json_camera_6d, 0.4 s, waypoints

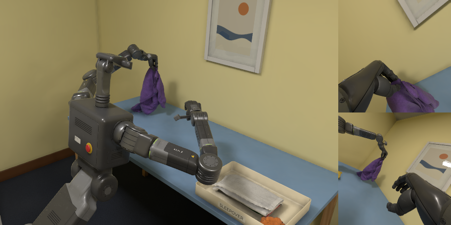R 98 5 1710, -11 37 92, -6 -93 36, 42, tips 15 18 125, 21 75 125, 4 76 125, -12 76 121, -28 78 109. L -91 -294 2130, 23 72 65, -61 63 -48, 4, tips 15 -33 125, 22 -52 126, 3 -53 126, -13 -49 122, -28 -49 109. Base. Camera 1721, 3 -92 -40
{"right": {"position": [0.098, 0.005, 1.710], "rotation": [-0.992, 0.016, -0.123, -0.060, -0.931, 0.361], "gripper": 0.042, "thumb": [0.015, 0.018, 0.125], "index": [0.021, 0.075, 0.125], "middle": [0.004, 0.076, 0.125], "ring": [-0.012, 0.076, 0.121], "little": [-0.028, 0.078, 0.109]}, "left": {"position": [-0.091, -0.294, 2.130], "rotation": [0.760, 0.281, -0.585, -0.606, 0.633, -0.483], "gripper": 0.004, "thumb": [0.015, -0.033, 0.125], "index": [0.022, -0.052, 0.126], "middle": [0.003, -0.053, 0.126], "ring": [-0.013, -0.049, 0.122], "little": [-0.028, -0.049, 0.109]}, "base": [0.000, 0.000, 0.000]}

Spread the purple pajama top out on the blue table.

{"right": {"position": [0.098, 0.004, 1.709], "rotation": [-0.992, 0.017, -0.123, -0.060, -0.931, 0.361], "gripper": 0.042, "thumb": [0.015, 0.018, 0.125], "index": [0.021, 0.075, 0.125], "middle": [0.004, 0.076, 0.125], "ring": [-0.012, 0.075, 0.121], "little": [-0.027, 0.078, 0.109]}, "left": {"position": [-0.065, -0.315, 2.065], "rotation": [0.684, 0.303, -0.663, -0.649, 0.667, -0.366], "gripper": 0.000, "thumb": [0.019, -0.070, 0.109], "index": [0.019, -0.032, 0.117], "middle": [0.005, -0.042, 0.121], "ring": [-0.012, -0.047, 0.121], "little": [-0.028, -0.049, 0.109]}, "base": [0.000, 0.000, 0.000]}
